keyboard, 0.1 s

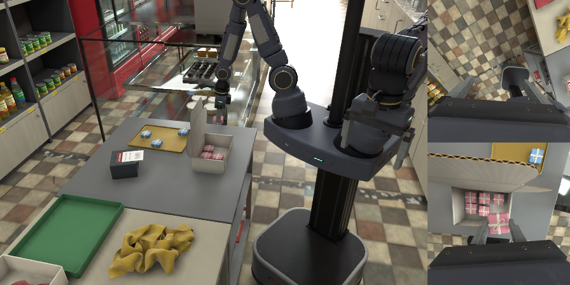R -1 771 1400, -12 99 1, 6 0 100, 45. L 334 453 644, 0 100 0, -70 0 72, 110. Base. Camera 1661, -2 54 84, 100 3 0

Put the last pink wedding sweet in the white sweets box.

R> d1 f17 s4 e3 x2 L> a1
